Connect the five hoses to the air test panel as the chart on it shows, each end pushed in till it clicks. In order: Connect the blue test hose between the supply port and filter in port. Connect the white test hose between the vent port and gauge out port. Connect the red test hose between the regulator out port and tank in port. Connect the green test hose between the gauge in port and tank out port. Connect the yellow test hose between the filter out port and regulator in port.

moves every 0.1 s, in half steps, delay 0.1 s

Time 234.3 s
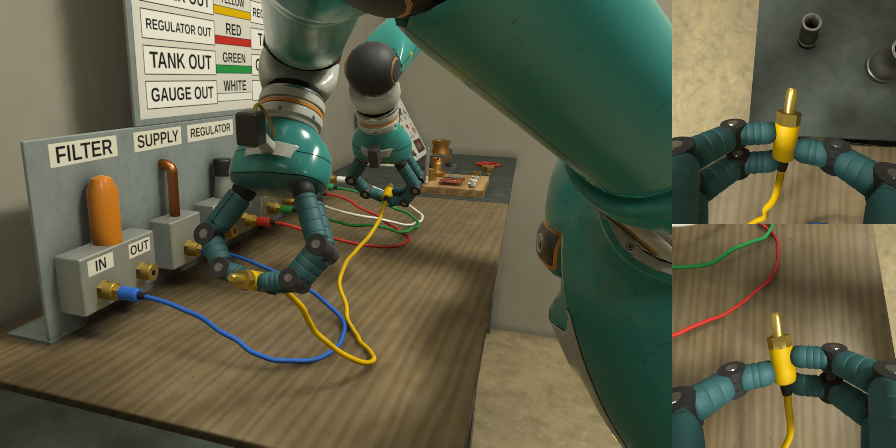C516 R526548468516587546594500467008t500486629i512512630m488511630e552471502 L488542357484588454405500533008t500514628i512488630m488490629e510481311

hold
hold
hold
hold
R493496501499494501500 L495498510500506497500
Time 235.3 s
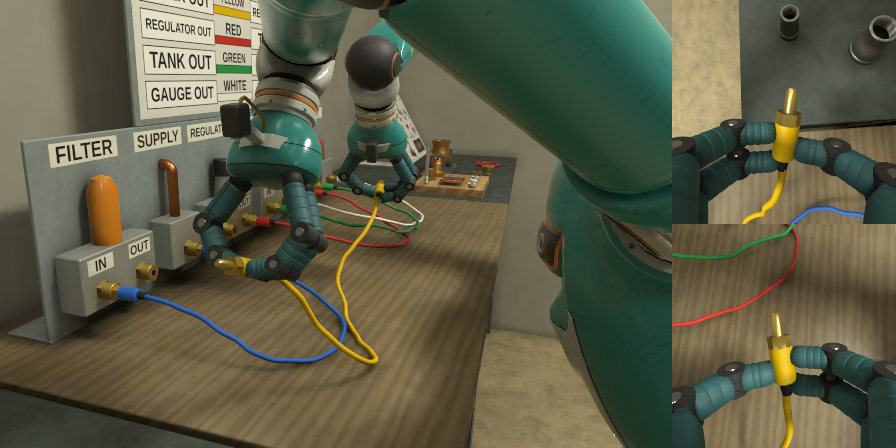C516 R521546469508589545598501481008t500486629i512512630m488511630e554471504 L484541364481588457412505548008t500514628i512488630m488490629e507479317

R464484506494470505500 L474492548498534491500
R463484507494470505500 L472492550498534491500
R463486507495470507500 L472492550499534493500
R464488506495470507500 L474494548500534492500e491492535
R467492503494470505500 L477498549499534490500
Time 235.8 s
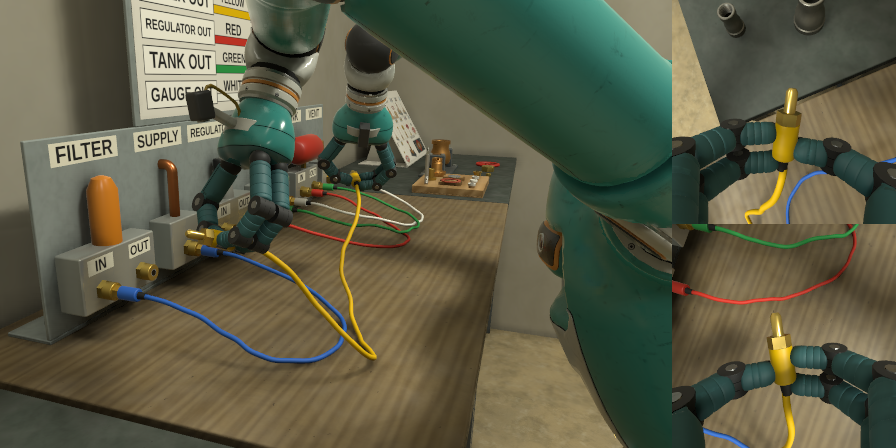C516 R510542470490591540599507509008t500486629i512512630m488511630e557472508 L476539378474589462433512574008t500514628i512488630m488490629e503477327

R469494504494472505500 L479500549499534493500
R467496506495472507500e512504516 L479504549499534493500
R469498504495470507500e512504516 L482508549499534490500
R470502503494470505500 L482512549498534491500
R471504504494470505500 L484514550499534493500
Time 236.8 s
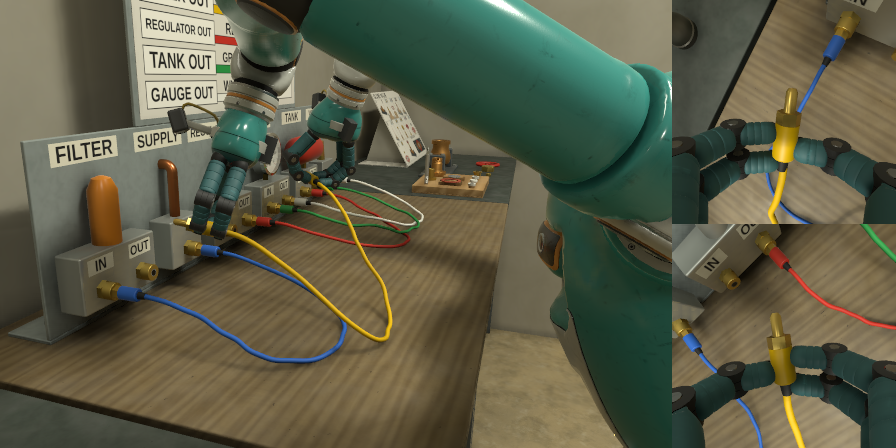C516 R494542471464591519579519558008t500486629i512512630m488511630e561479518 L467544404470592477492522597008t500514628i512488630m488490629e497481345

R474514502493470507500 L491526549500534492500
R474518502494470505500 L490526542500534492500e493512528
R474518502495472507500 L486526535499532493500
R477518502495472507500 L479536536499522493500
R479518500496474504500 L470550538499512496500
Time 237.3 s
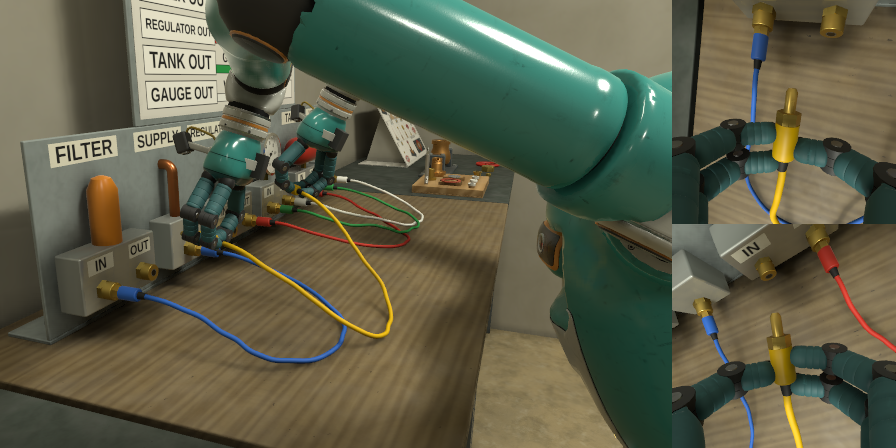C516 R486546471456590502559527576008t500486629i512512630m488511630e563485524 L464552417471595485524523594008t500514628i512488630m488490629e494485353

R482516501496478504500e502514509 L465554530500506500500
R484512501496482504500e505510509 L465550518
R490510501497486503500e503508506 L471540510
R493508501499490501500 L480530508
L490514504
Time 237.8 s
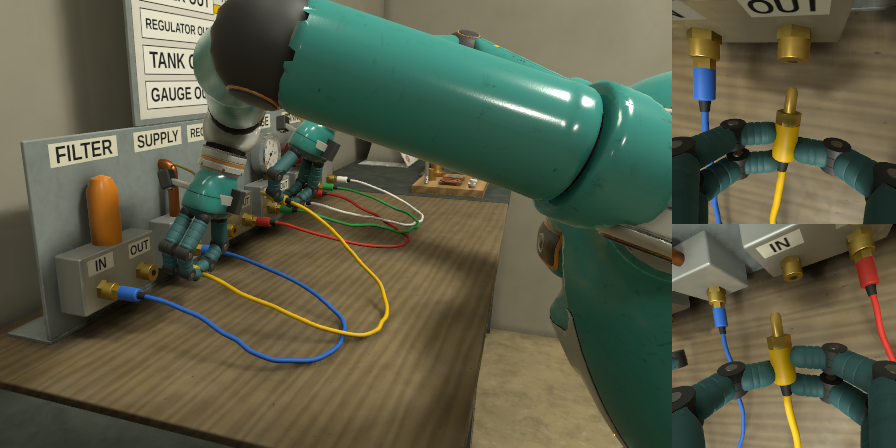C516 R481550471454588489541532585008t500486629i512512631m488511630e564490526 L455566424472595486530522593008t500514628i512488630m488490629e491495362

L497504500
hold
hold
L496500501497492494500
L491502502496484490500
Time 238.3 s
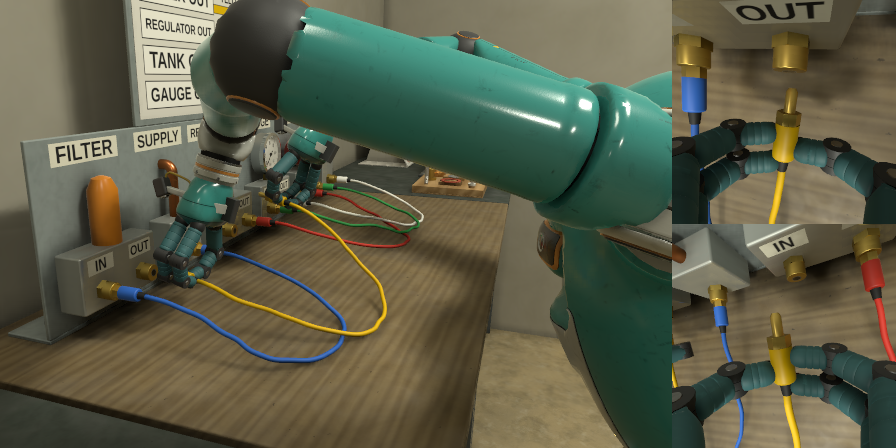C516 R481551471454588488540533586008t500486629i512512631m488511630e564490526 L454567424472595486530522593008t500514628i512488630m488490629e491495362

L490502504498488491500
L491500502
R499500499 L491500502
L490500504
R500500500 L489500502
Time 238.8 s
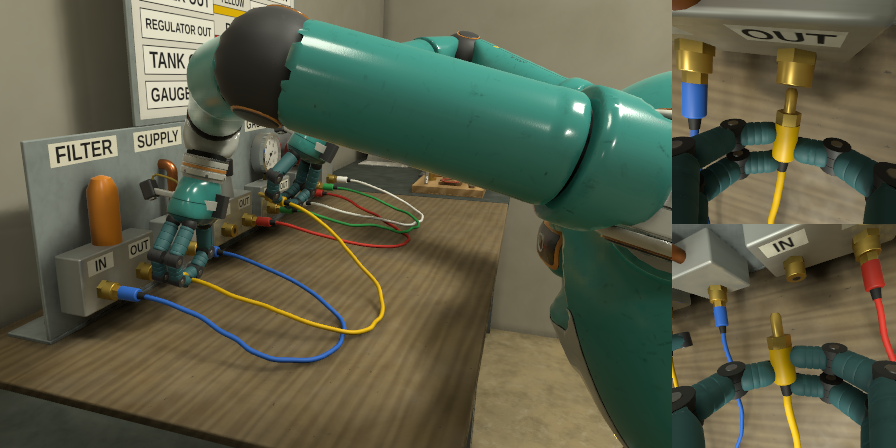C516 R481551471454588488540532586008t500486629i512512631m488511630e564490526 L452567425478596483524523594008t500514628i512488630m488490629e491498366

L490500504
hold
hold
hold
L489498502499500499500
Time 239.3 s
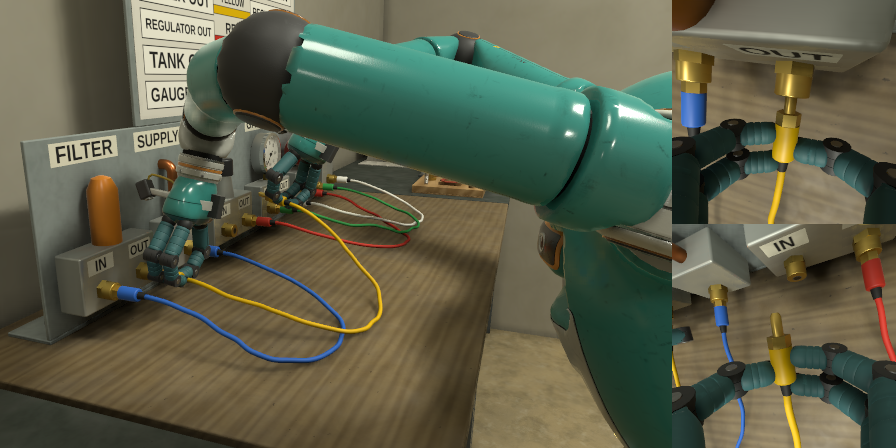C516 R481551471453588488540532586008t500486629i512512631m488511630e564490526 L450567426478596483525523594008t500514628i512488630m488490629e491498367

L484496506497498494500
L481496506499498493500
L483498505
L481498506
L477500507500498500500
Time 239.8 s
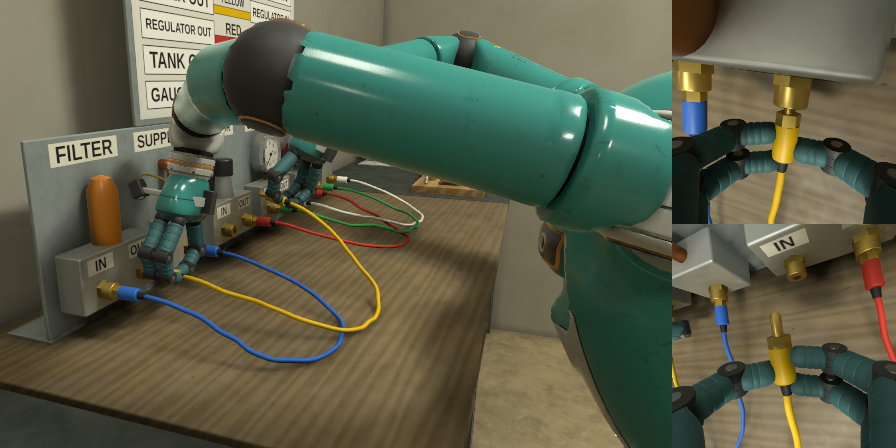C516 R481550471453588489540532586008t500486629i512512631m488511630e564490526 L449567426482597481525523594008t500514628i512488630m488490629e491500371

L474500507
L476500506500500500500
hold
L480500505
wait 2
L487500504
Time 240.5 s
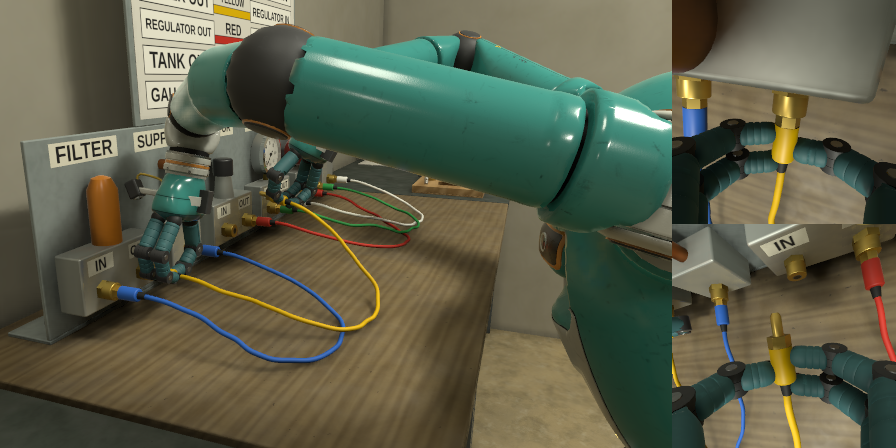C516 R481550471453588489540532586008t500486629i512512631m488511630e564490526 L448567427483597481525523594008t500514628i512488630m488490629e491501372

L493500501
L499500499
L504500499
L504500499
hold
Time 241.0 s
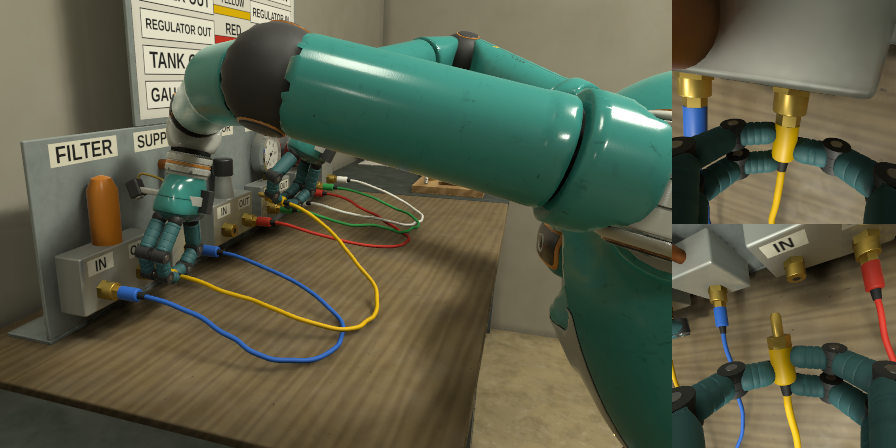C516 R481551471454588488540532586008t500486629i512512631m488511630e564490526 L448567427482597481525523594008t500514628i512488630m488490629e491500371

hold
Lt500482488i500517490m500515491
L504498499t500492495i500506496m500504497
Lt500505500i500494499m500492500
L504496499t500510502i500489500m500487501
L504496499t500511503i500489500m500486501
L503494500t500508501m500491501
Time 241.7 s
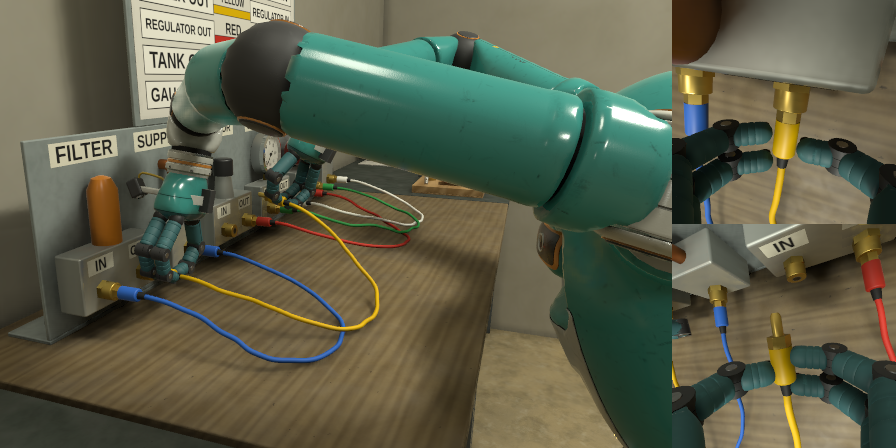C516 R481551471454588488540532586008t500486629i512512631m488511630e564490526 L448566426483597481525523594021t500520629i512481630m488482630e491500371

L508488500t500503500i500497501m500497501
L514478498t500500499
L520468492i500501500m500501500
L525466488t500499500
L523468481506504503500
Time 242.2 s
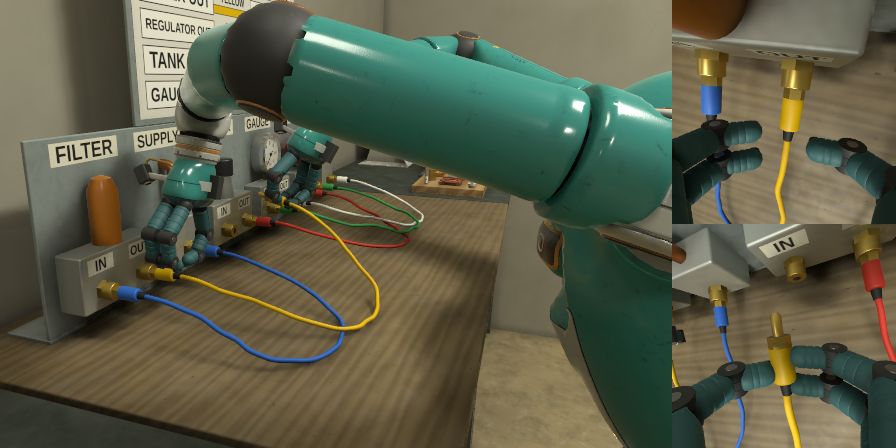C516 R481551471454588488540533586008t500486629i512512631m488511630e564490526 L452561425482597481525523594031t500525629i512477631m488477631e491496369

L521472473510508507500
R500500500506500497500 L523470457512510510500
R500502500513500493500 L529468446515512513500
R500502500520500490500 L532466441516512512500e519470393
R500504503525500486500 L531466439516512512500
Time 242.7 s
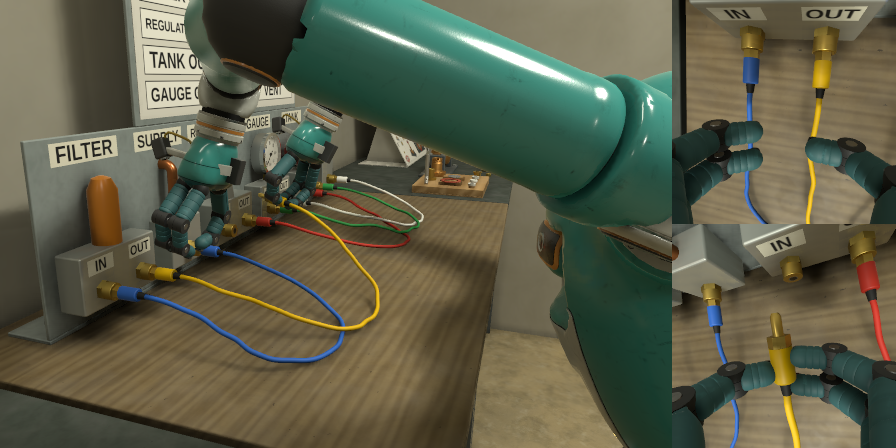C516 R481551471458590496541523588008t500486629i512512631m488511630e561488523 L460551413471596496532514594030t500524629i512477631m488477631e494487343

R498506504528500483500 L531468439515512513500
R497508503530500483500 L531468439514512512500
R497508503532500484500 L529468440515512511500
R496512504530500483500 L529468443515512511500
R488522508529500484500 L528472447512510510500
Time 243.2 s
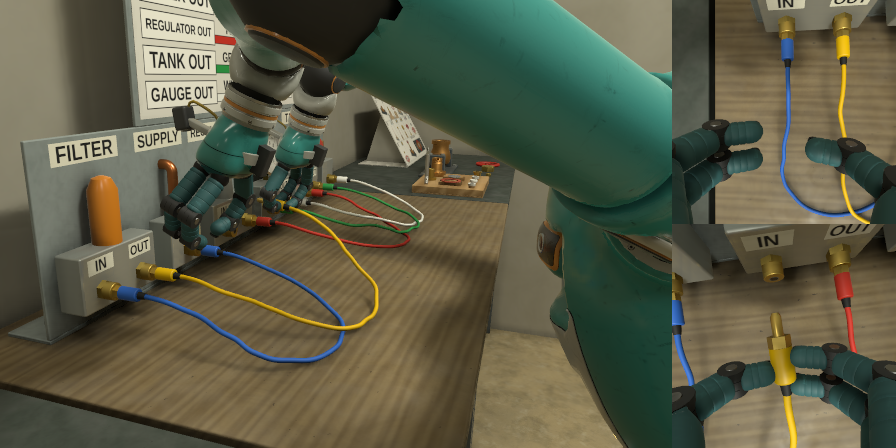C516 R481554473472593523542491590008t500486629i512512631m488511630e550485511 L468542397460591514542505591030t500524629i512477630m488477631e504486315

R480534510522500488500e462506456 L523476454511508509500
R470546514513500493500 L519478461510508507500
R465550515 L517482468508506506500
R471544513 L514486477505506506500
R478530509 L509490483504504504500
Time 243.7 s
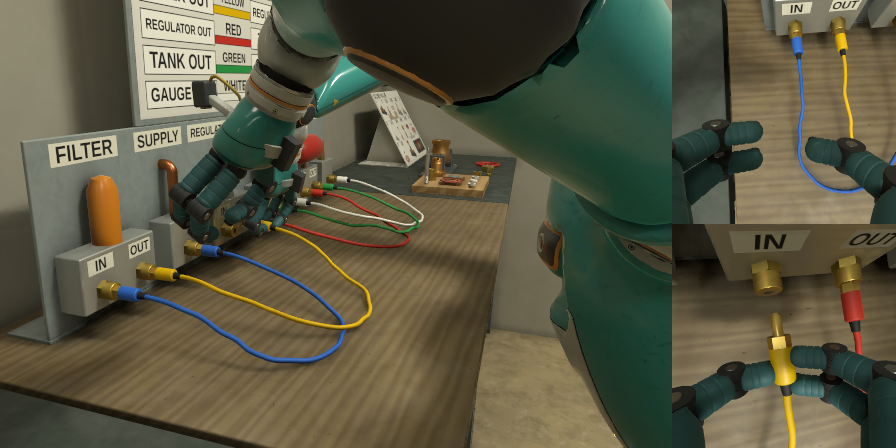C516 R474565476478592533541478589008t500486629i512512631m488511630e542489504 L473537388455586524547500588030t500524629i512477630m488477631e513489301

R487516504 L505494490
hold
hold
hold
R499498501497502494500
R496498504495502488500
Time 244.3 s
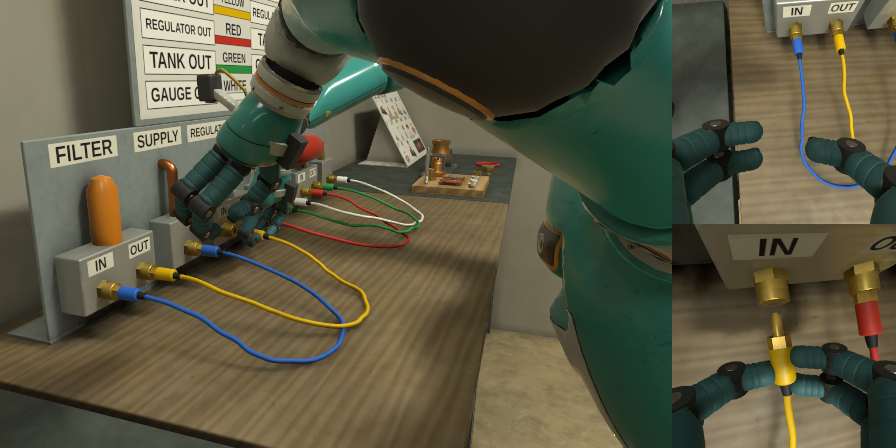C516 R471567477478592533541478589008t500486629i512512631m488511630e540493503 L474535386454585525548500588030t500524629i512477630m488477631e516490298

R494500503
hold
R496500501
R491500502
R490500504499500499500
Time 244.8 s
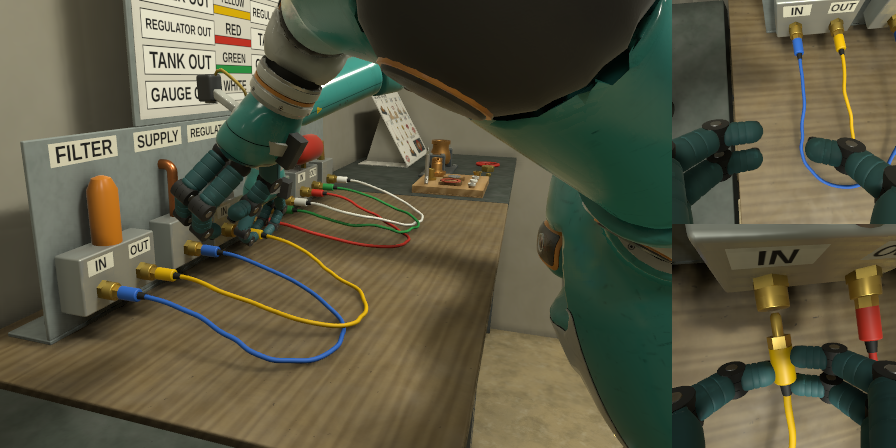C516 R470567478482593531541478589008t500486629i512512631m488511630e539494502 L474535386454585525548500588030t500524629i512477630m488477631e516490298

R490500504
hold
Rt500517489i500485491m500486492
Rt500519487i500484490m500484491
Rt500521486i500482489m500483490
R496498501t500521485m500482489
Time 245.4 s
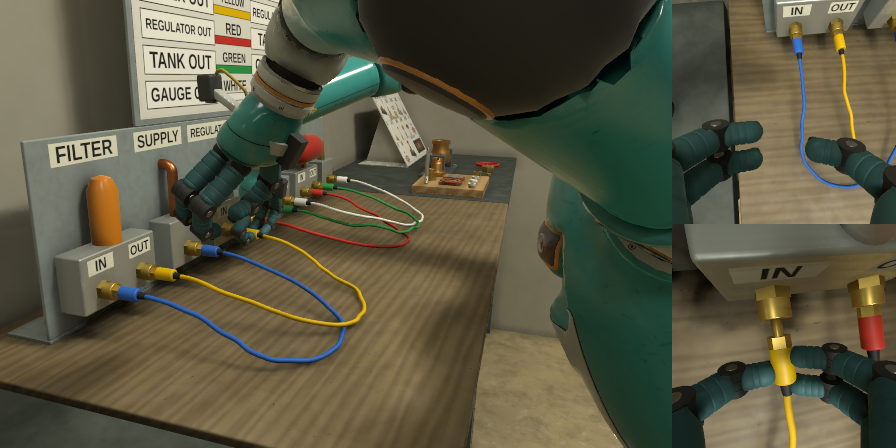C516 R469568478483594530540479589008t500486629i512512630m488511630e539495501 L474535386454585525548500588030t500524629i512477630m488477631e516490298

R490498504500502497500i500481489
R486496505497502494500
R484496506497502494500
R484498506
R480498508499500499500
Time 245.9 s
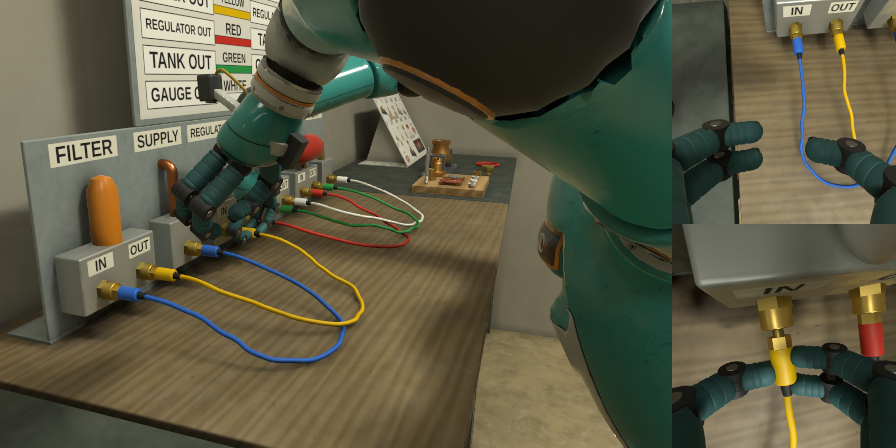C516 R467567478487595529541478589008t500486629i512512631m488511630e537496499 L474535386454585525548500588030t500524629i512477630m488477631e516490298

R478498509500500500500 L497502500
R477498510
R481498509
R481498509
hold
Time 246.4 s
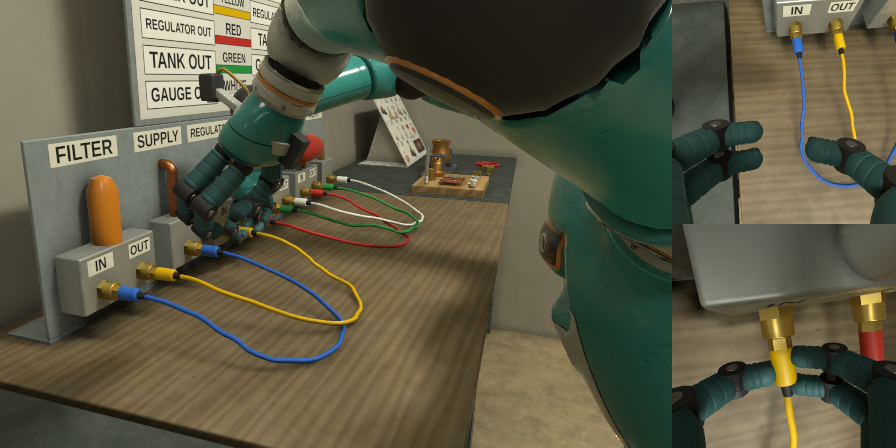C516 R466567479488595529540478589008t500487629i512512631m488511630e536497498 L475535386454585525548500588030t500524629i512477630m488477631e516490298

hold
R487498507
R493498504
R499498501
R504498499
R504498499
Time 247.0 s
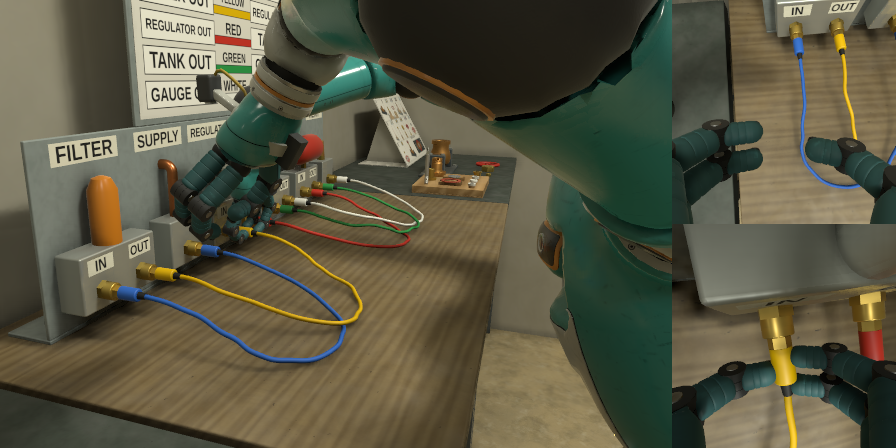C516 R466567479487595529540478589008t500486629i512512631m488511630e537496499 L474536386454585525548500588030t500524629i512477630m488477631e516490298

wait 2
Rt500519486i500483489m500484490
R504498499t500508494i500494495m500495495
R504496499t500495499i500506499m500507499
Rt500490501i500511500m500512500
R504494496t500489501i500512500m500513501
R504492496i500508501m500509501
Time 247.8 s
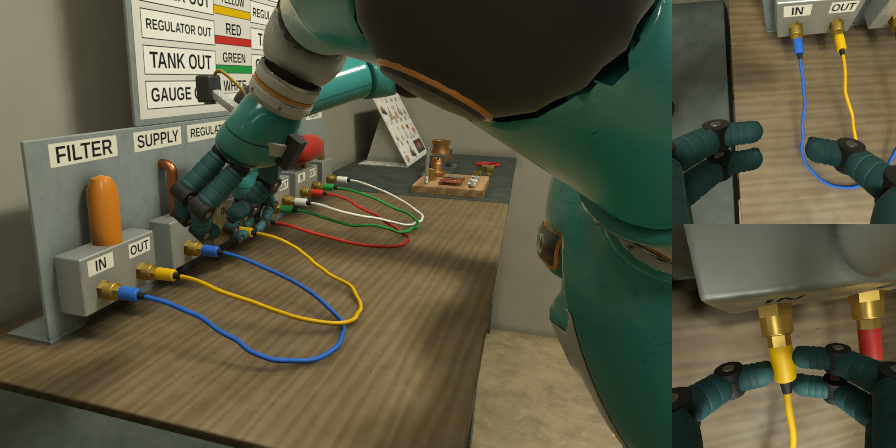C516 R467567479488595529540478589016t500483629i512516630m488515629e537496499 L474536386454585525548500588030t500524629i512477630m488477631e516490298

R512482495t500497500i500503500m500503500
R522470491
R534460493498498504500t500501500m500499500
R548456502497494508500
R564454520494488514500e569454567
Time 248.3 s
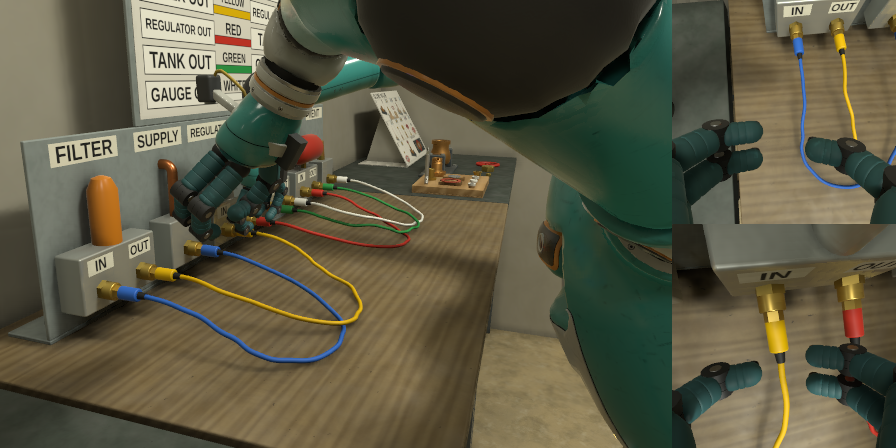C516 R473559477485595529540479589031t500476629i512523630m488523630e543489505 L474536386454585525548500588030t500524629i512477630m488477631e516490298

R579454533493482520500e595460586
R586452541492482521500e612474593
R586452541492482521500
R585452539492482521500
R582458536493482520500
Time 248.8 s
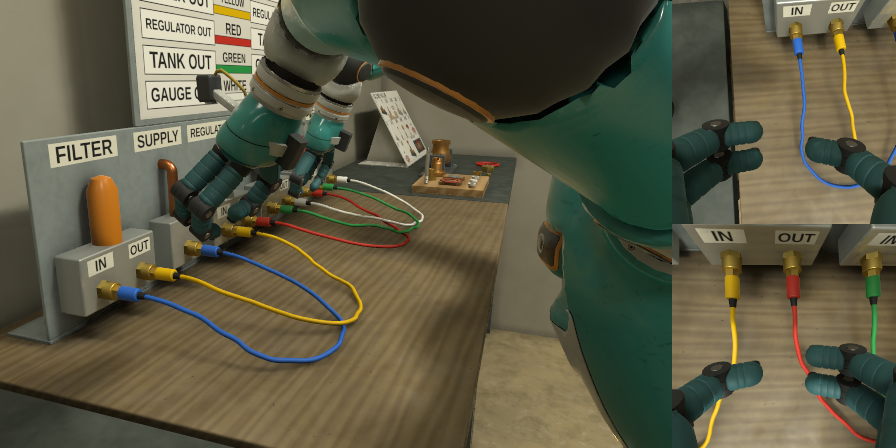C516 R492547486465592519529491595030t500476630i512523630m488523630e567483524 L474535386454585525548500588030t500524629i512477630m488477631e516490298

R571462533495484515500
R558468528495488513500
R544476522495492510500
R530484515497494506500
R515492508498496504500
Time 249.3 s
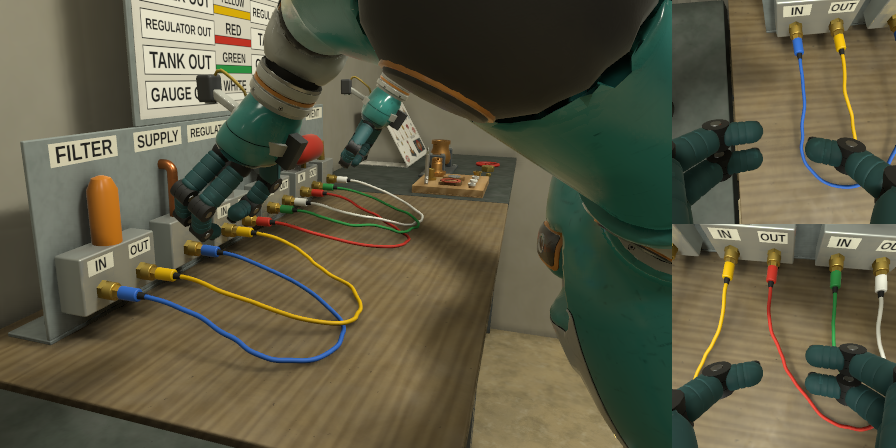C516 R510537494449586509517500599030t500476630i512523630m488523630e596488538 L474536386454585525548500588030t500524629i512477630m488477631e516490298

hold
hold
hold
hold
hold
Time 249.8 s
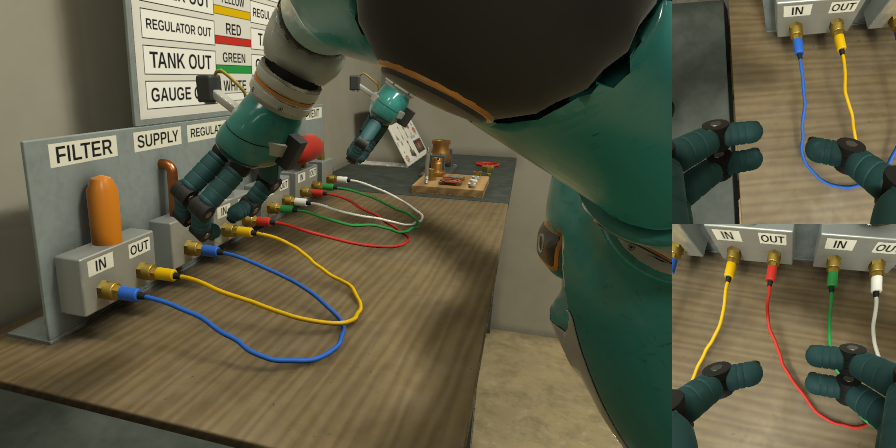C516 R511536495447585508515501599030t500476630i512523630m488523630e599489538 L474536386454585525548500588030t500524629i512477630m488477631e516490298

hold
hold
hold
hold
hold
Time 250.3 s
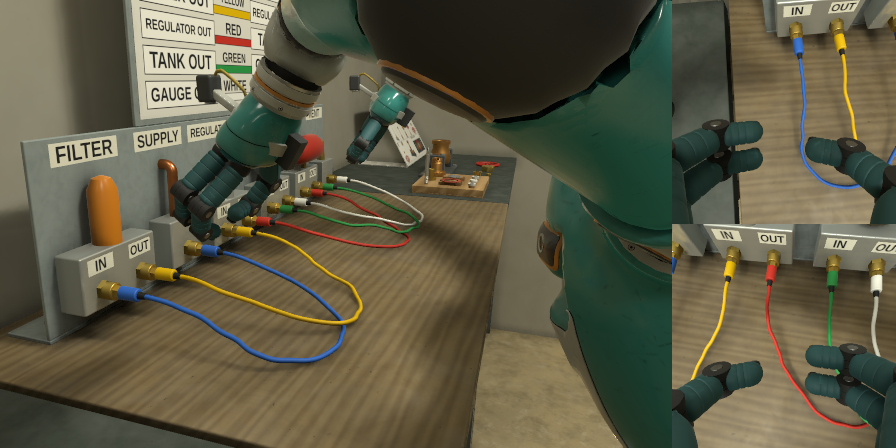C516 R511536495447585508515501599030t500476630i512523630m488523630e599489538 L474536386454585525548500588030t500524629i512477630m488477631e516490298

hold
hold
hold
hold
hold
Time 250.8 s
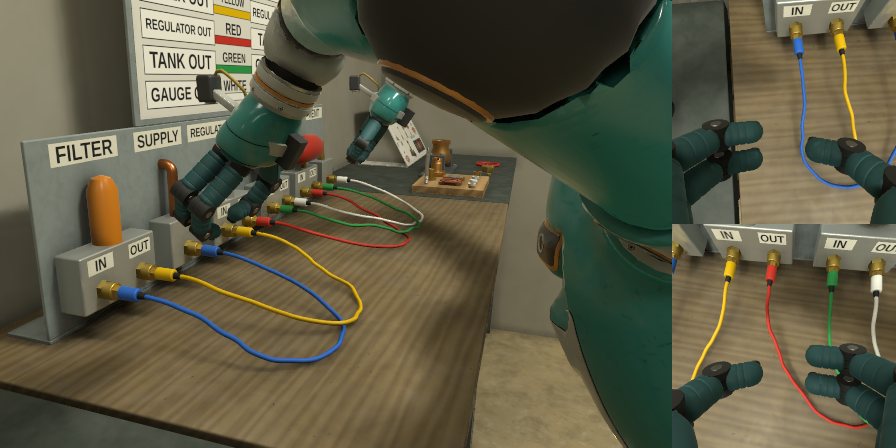C516 R511536495447585508515501599030t500476630i512523630m488523630e599489538 L474536386454585525548500588030t500524629i512477630m488477631e516490298

done
